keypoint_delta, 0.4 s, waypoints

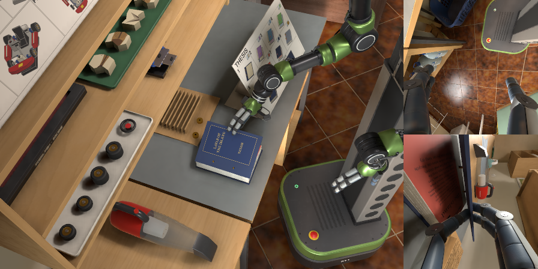R 12 1370 907, -65 32 -69, -11 -94 -33, 0, tips 0 -7 144, 12 7 147, -12 7 146. L 412 1367 668, -27 96 -6, 94 28 22, 126, tips 0 75 145, 12 -74 147, -12 -74 147. Base. Camera 1485, -6 84 55, 100 8 0

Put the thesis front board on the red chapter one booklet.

R494495494525562531512559522t500524486i500475486m500473484 L500500500501500501501500501 B500500500
